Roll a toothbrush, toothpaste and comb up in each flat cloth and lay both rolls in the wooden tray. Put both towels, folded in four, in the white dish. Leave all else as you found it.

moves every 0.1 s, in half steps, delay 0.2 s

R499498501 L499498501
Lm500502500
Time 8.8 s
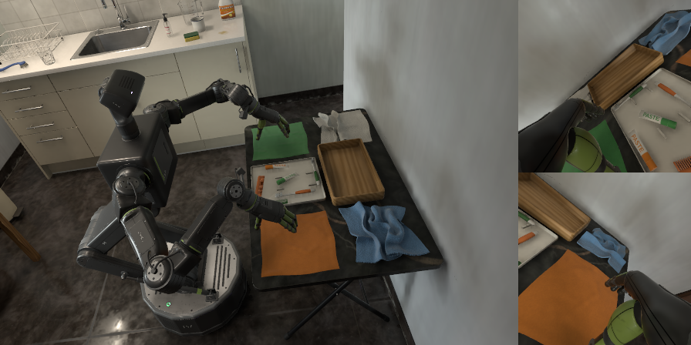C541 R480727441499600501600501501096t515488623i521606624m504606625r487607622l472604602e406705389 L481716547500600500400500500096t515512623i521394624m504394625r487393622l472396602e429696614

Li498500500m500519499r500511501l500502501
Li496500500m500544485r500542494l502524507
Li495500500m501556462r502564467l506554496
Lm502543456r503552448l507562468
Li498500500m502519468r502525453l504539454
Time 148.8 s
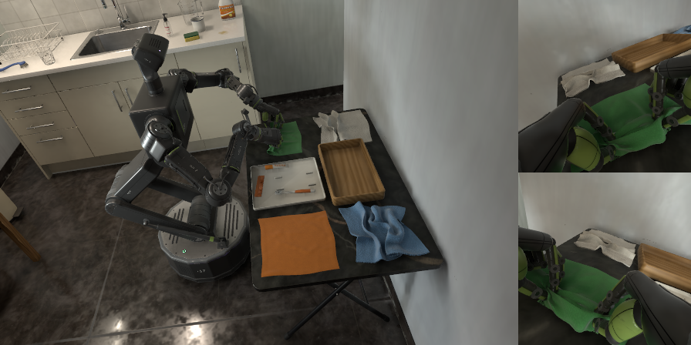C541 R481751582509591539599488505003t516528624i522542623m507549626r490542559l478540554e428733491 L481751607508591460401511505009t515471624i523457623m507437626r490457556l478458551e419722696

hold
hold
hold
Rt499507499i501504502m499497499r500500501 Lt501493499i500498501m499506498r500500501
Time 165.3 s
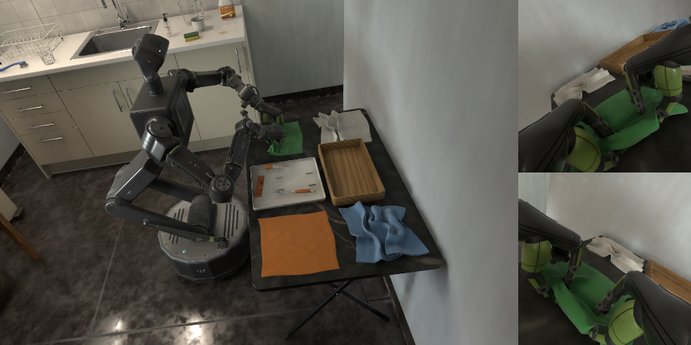C541 R484751584512595530595481524017t516516625i523543623m507553628r490541561l479540555e431730493 L483750605512595470404519523015t516481624i524454624m507448626r490459561l479460555e423719695

hold
R500504500t500512498m499491496 L500502500t499493500m500504499
R500502500t499509499i502508503m499498498r500500501l500500501 L500500500t499496500i501496502m500498500
R500500500t499502499i504522504m500514499r500500502l500499502 L500498500t499502500i503480504m500484501r500500502l500500502
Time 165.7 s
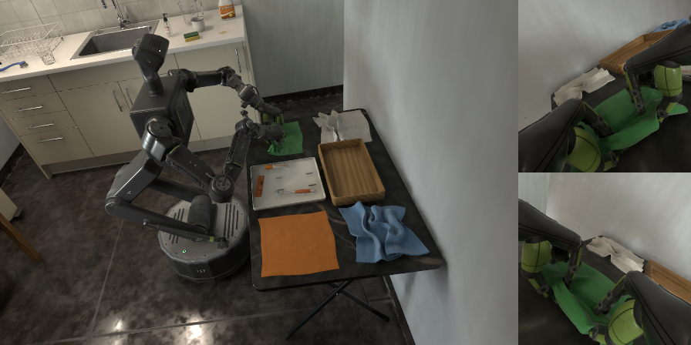C541 R484751584512595530595481524017t516516625i523543623m507553628r490541561l479540555e431730493 L483750605512595470404519523015t516481624i524454624m507448626r490459561l479460555e423719695

R500498500t499496500i502534503m500527499r500501504l501498503 L500498500t499507500i501470502m501474500l500502503
R500496500t500493500i500530501m500528499l500498503 L499496499t499510500i500473500m500474499
R499494499t500493500i499523498m499518498r500500502l500500502 Li499482498r500500502l500501502
Ri498510498m499506498r500499501l500500501 L497494500i499490498
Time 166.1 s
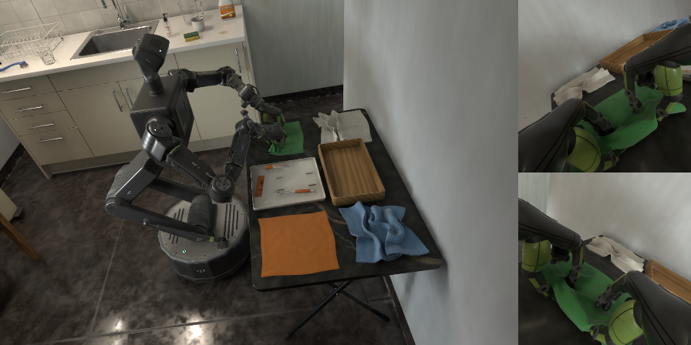C541 R484751585511595529595481524039t515516625i526568627m507571627r490541563l479539557e431729493 L483750605512595471404519523038t515484625i526432627m507429626r490459563l479461557e423719695

R499494499i499504499l500501501 Lt500501500i499495499r500500502l500499501
Ri499500500r500499501 L499496499
Lr500501501
Rt500501500
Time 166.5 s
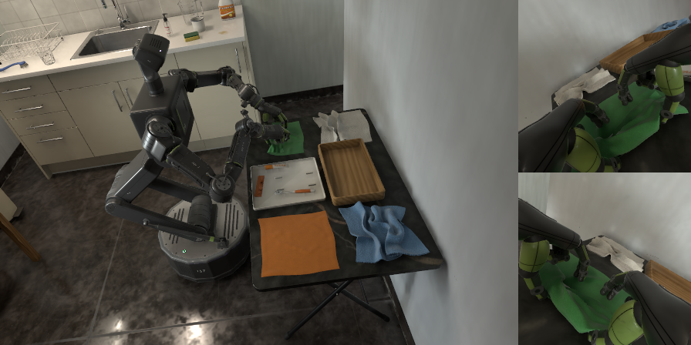C541 R484750584512595529595481524057t515511625i524583625m506582625r490541565l479539559e432729493 L483750605512595471404519523056t515489625i524418625m507418625r490459565l478461559e423719695

R497496500499500501500 L499496499501500501500
R500492500500500511500 L501492499500500511500
R504488498501500520500e519476507 L506488500499500521500
R508482497501500525500 L509482503499500524500
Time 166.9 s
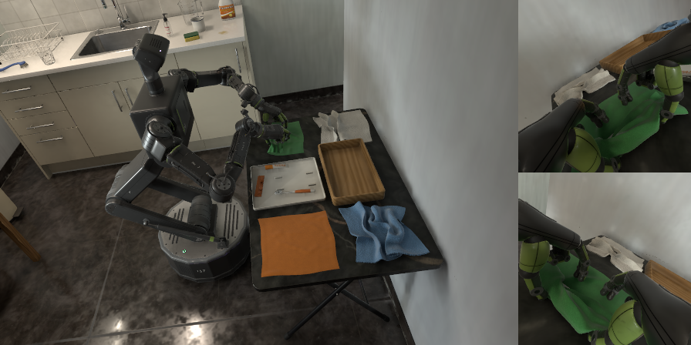C541 R484750585510595529596483524056t515511625i524582625m506582625r490540566l479539559e432728493 L483750605510595471404517523056t515489625i524418625m507418625r490460566l478461559e424718694

R510478498499500527500 L509476503501500525500
R510472498501500525500 L510470501501500525500
R508470497501500523500 L510468501499500524500
R504480498500500514500 L504478501500500514500
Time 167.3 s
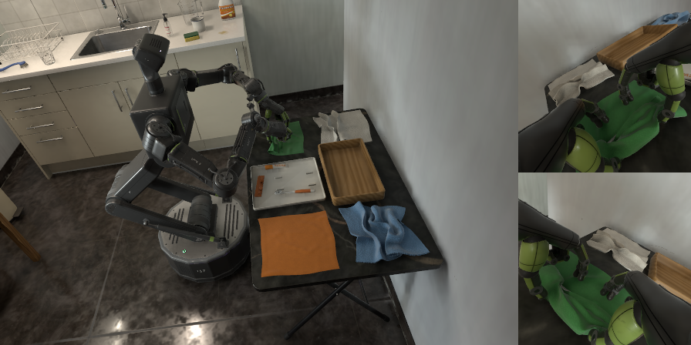C541 R485746584492595529597501524056t515511625i524582625m506582625r490540566l479539559e437722496 L485746605492595471403499523056t515489625i524418625m507418625r490460566l478461559e429713692

R500490500500500506500
hold
hold
hold
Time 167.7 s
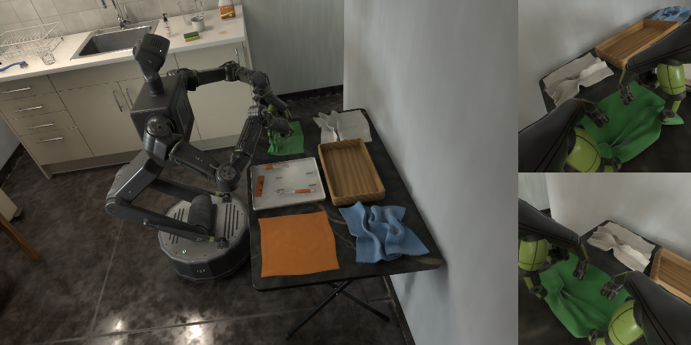C541 R486743584483594529597510524056t515511625i524582625m506582625r490540566l479539559e439720497 L485742606484594471403490523056t515489625i524418625m507418625r490460566l478461559e431711690

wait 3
Lt500502500i500496501m499498500r500500501
Lt500509501i499491502m499492501r499501514l501502505
Lt500517500i498483500m498484501r498490540l501500526
Lt500520498i497484499m498480500r496456554l497476546
Lm498483499r498439542l492440539
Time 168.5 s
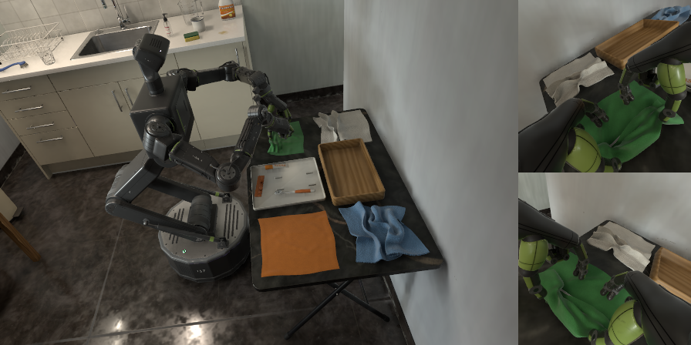C541 R486743584483594529597510524056t515511625i524582625m506582625r490540566l479539559e439720497 L485742606484594471403491523067t515494625i524411627m506413626r490461573l479462562e431711690

Lt500508498i499493498r499448517l490438518
Li500496499r501476501l496460499
Lm500499500r500487498l500484494
Ll501494497
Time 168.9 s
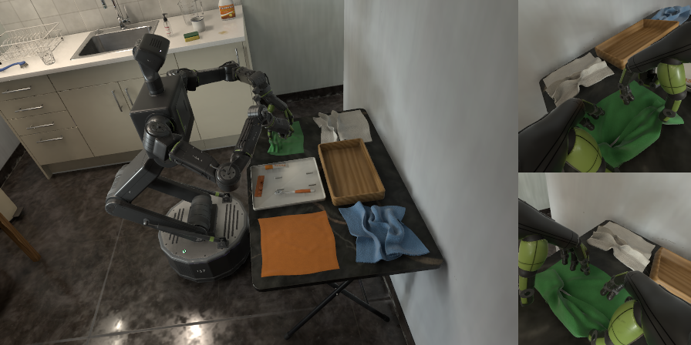C541 R486743584483594529597510524056t515511625i524582625m506582625r490540566l479539559e439720497 L485742606484594471403491523096t515512623i521396625m504394625r487403623l471405607e431711690

Lr500494499
Ll500498499
hold
R499498499 Lt500496501i500504501m500503500r500502500l501502501
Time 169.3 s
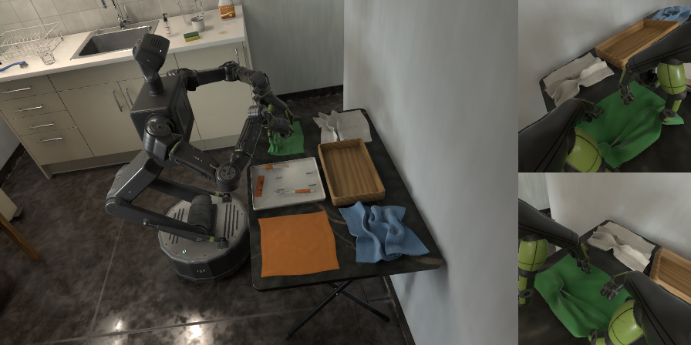C541 R486743584483594529597510524056t515511625i524582625m506582625r490540566l479539559e439720497 L485742606484594471403491523096t515512623i521394624m504393625r488393622l471396602e431711690

R497488477497500497500 L497494494504496498500t500483501i500516501m500512500r500512500l501509505
R494476445493498493500 L494490489508494497500t500483501m500512500
R491470428491496492500 L491488486511494494500i500512500m500512500r500511500l500507503
R489470427488498492500 L491490483513494493500t500496500m500505500r500504500l500507503
R490474432488498492500 L492492482513492493500m500505500r500504500l500502501
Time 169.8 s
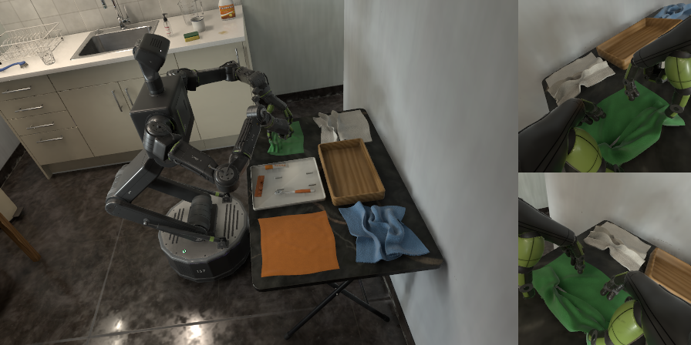C541 R486740576486596526597508524056t515511625i524582625m506582625r490540566l479539559e436718490 L485741605486596474402491520075t515497624i521409625m504405625r488404622l472404606e433710688

R491478439490496493500 L492494482513492493500m500504500r500504500l500504501
R490482444487494493500 L492498479511492494500m500503500l500502501
R489486448486494492500 L492500476511492494500e522490471
R489488454486492492500 L492502471511492494500
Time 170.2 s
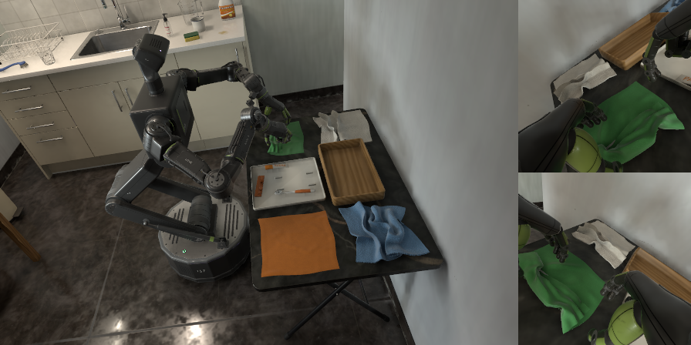C541 R484735562491598518596504526056t515511625i524582625m506582625r490540566l479539559e431714481 L484740601493598482401495513069t515495624i521412625m504411625r488410622l472409608e437709683

R489488456486492492500 L492502468511492494500
R490490461486492492500 L492506468513492495500
R490492463486492492500 L493508469513490495500
R492494476489494495500 L495508476511490494500
